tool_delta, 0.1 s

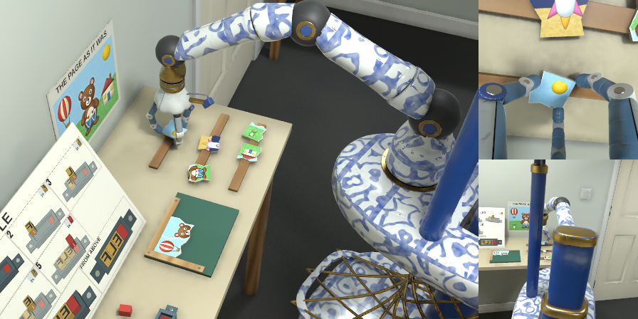R -109 1131 1178, -1 100 0, -65 0 -76, 55, tips 0 -35 146, 31 17 147, -31 18 146. Camera 1164, 4 72 69, 100 -5 0

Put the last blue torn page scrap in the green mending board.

R500500487500500500485t500501500i497498499m502499500
